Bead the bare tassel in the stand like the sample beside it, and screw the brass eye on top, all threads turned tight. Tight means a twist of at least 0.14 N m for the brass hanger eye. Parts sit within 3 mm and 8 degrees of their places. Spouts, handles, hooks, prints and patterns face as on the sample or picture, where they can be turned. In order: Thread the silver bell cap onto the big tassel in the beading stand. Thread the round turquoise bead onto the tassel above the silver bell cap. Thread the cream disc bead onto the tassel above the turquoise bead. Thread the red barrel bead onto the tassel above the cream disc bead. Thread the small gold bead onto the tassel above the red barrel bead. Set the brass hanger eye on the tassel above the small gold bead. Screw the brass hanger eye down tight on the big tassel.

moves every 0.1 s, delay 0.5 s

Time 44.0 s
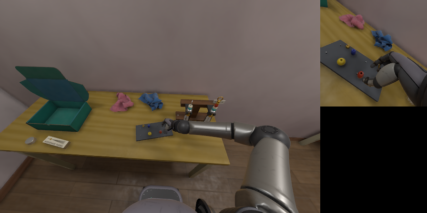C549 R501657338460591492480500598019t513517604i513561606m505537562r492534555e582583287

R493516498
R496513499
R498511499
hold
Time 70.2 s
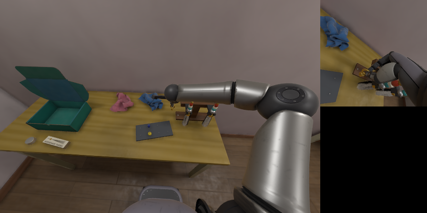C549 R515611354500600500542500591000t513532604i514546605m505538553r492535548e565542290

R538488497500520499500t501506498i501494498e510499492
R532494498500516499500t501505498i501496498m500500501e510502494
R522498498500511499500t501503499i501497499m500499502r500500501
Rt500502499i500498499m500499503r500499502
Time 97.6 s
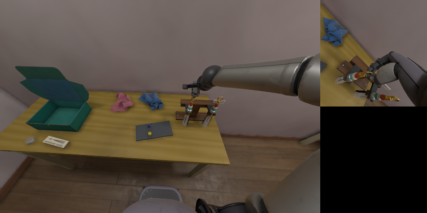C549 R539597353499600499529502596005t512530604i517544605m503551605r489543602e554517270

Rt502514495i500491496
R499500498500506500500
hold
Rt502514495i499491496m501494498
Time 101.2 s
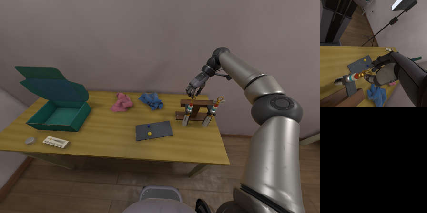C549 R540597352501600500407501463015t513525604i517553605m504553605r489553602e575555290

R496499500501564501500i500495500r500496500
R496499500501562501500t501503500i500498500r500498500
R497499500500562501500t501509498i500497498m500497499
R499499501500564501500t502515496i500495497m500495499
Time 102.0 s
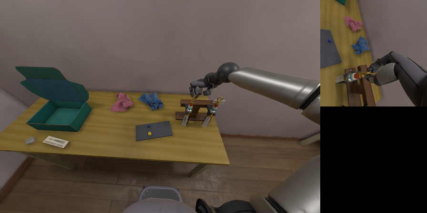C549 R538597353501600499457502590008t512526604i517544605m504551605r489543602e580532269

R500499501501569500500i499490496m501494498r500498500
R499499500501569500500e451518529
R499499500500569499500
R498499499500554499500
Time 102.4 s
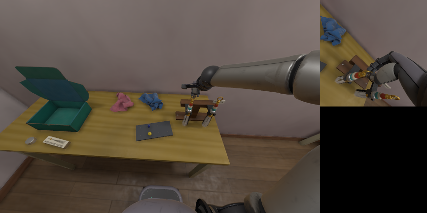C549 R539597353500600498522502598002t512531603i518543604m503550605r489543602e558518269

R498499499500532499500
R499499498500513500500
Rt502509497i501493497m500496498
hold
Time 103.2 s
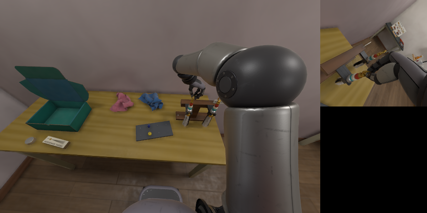C549 R540597354499600500600501506002t512531604i516543605m504548605r489541602e528524282

R499496499500473500500t500499500i500501500m500501500r500501500e513485485
R500495499500453500500t500498500i500502500m500502500r500503500e525478475
R499496498500438500500t500497500i500503500m500504500r500504500e538475468
R499496497501432500500t500496500i500505500m500505500r500506500e548480468
R497497497500430500500t500497500i500508500r500509500e560489472
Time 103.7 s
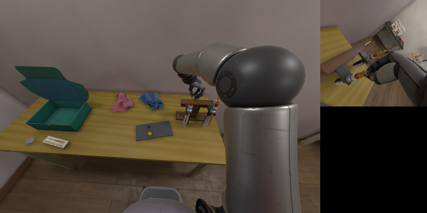C549 R540597354499600500600501506003t512530604i518543605m504548605r489541602e529524282

R497497498500430501500i500507500r500508500
R497498499500431501500r500507500
R498498499500432501500
R498498498501433500500i500501500e592558497
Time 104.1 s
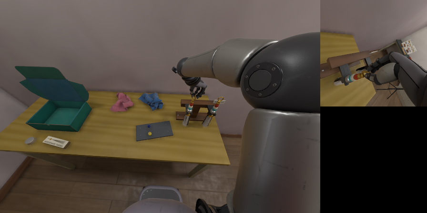C549 R540596354499600499583501556008t512527604i518546605m504551605r489544602e539516273

R500498498501435500500r500501500
R502499498501435500500
R502500498501435500500
R501501498501432500500
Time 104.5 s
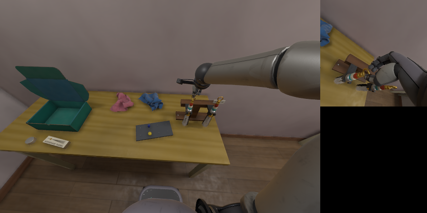C549 R539595353499600498516502599016t512525604i518553605m504554605r489553602e565520268

R500501498500431500500
R500502499500429501500
R499502499500429501500
R499501499501443502500
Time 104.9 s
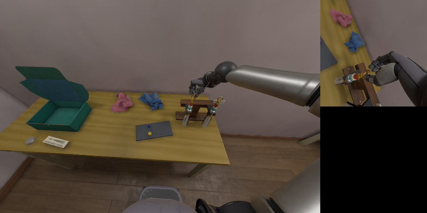C549 R539595353501600498444502583016t512525604i518554605m504554605r489554602e586542270

R498500499501465501500
R499499498
hold
hold
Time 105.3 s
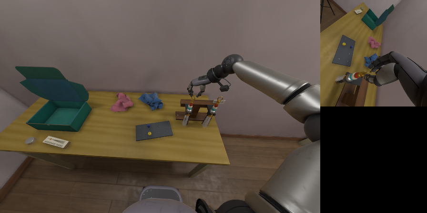C549 R540596352502600499402502518016t512525604i518554605m504554605r489554602e582552283

hold
R498500500500523499500t500504500i500496500m499496500r500495500e517498485
R499501500500546499500
R499501499500565500500t500504500i500496500m500496500r500495500
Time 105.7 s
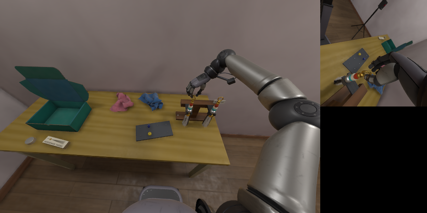C549 R540596352500600500403500477016t512525604i518554605m504554605r489554602e576554288

R499500498501570501500t500504500i500496500r500495500
R497500499501569501500t500499500i500496500m500501500r500495500e517474462
R495501500500567501500i500496500r500495500
R495501501500565501500i500495500r500495500
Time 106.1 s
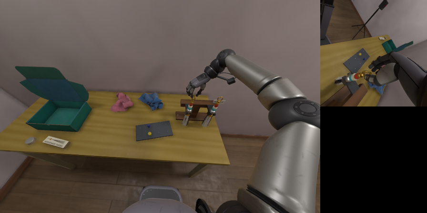C549 R540596352501600500401501489013t512526604i518552605m503552605r489552602e581553284

R496501501500565501500t501500500i500495500
R498500501500566501500t501505499i500499499m500499500r500500499
R500500501501567500500t502511497i499497498m500498499r500501500
R501499501501569500500t503517494i499495496m500496498
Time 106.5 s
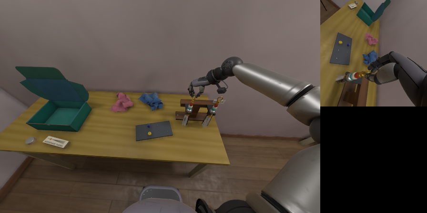C549 R539597353502600499422502563009t512527605i518547605m503552605r489546602e587545272

R501499502501570499500i499493497m500495499
R501499502501572499500t502513496m501495499
R500499502501572499500t502511496i500491496
R500500501501572500500t501509497i500492496e444517529
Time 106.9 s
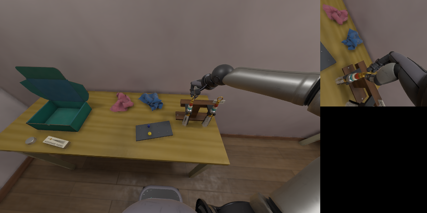C549 R538597353500600498486502599007t512528604i518543605m503552605r489543602e569523268

R499500501501571500500t502511496i500491496m500495498
R499500500500558500500t502512496
R498500499500536500500t502513496i499492497r500499500
Rm500495498
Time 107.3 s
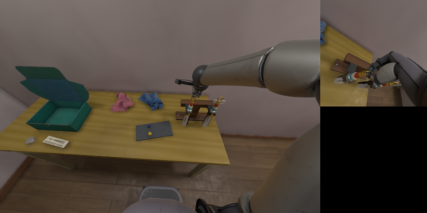C549 R540597353499600499562501578003t512532603i517544605m503551605r489544602e540516272

R499499498500504500500
hold
hold
R499499500500493500500t502510496i499493497r500499500
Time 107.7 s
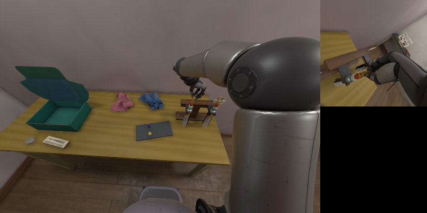C549 R540597354499600500599501513003t512531603i519543604m503550605r489544602e528523281

R499498500500484500500t501504499i500498499m500498500r500499500e508491492
R500497499500465500500t500499500i500501500m500501500r500501500
R500496499500448500500t500498500i500502500m500503500r500503500
R500496498500435500500t499497500i500503500m500504500r500505500e541477468
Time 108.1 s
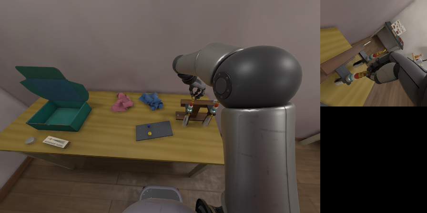C549 R540597354499600500600501505002t512532604i518543605m503550605r489543602e527524282

R498496498500430500500t500496500i500504500m500505500r500505500e555483470
R497497498500429500500m500501500e570494475
R497497498500429501500i500506500r500508500
R497498498500430501500t500498500
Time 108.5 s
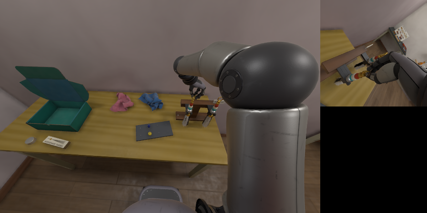C549 R540597354499600500598501521004t512531604i519545605m503550605r489542602e529522280

R498498498500432501500i499504500
R499499498501434500500e589565501
R501499499501435500500t501499500
R502500498501435500500i500501500
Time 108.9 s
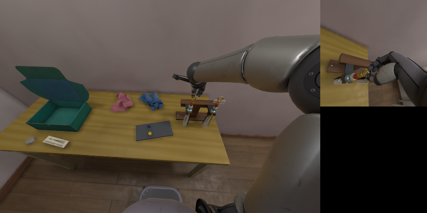C549 R540596354500600499555501584012t512527604i518548605m503555605r489548602e546515271

R503500498501434500500
R501501498501431500500
R500501499501429501500
R499501499500428501500
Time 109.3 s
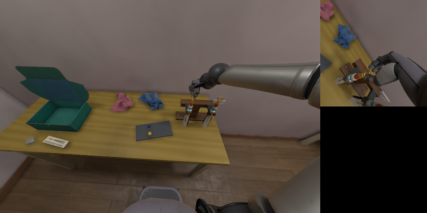C549 R538595353500600498478502598015t512525604i518553605m503554605r489554602e576527268

R499502500500428501500
R499501499500440501500
R499500499500462501500
R499499498
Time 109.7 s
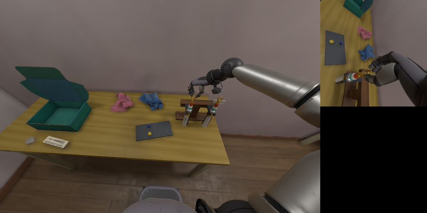C549 R539596352502600499412502547016t513525604i518554605m503554605r489554602e586549277

hold
hold
hold
R498500500501523499500t500503500i500497500m500497500r500495500e521498484
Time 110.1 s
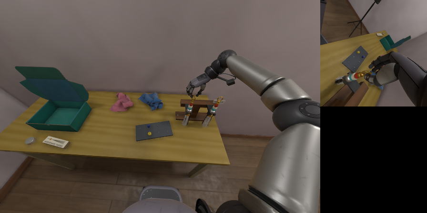C549 R540596352500600500404500472016t513525604i518554605m503554605r489554602e574554290

R498501499501547499500m500496500r500494500
R499501498501565499500t500504500i500496500r500494500
R499500497500570500500t500503500i500496500m500496500r500494500
R497500498500571501500t500499500i500496500m500501500r500494500
